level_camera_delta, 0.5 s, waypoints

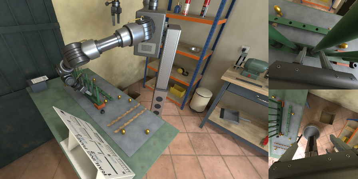R -144 203 1223, 0 100 0, 21 0 98, 110. L -326 641 797, 39 83 41, 72 0 -69, 44. Base. Camera 710, 3 60 80, 100 -6 0

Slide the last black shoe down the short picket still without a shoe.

R500500500 L490344474495492502500 B500500500
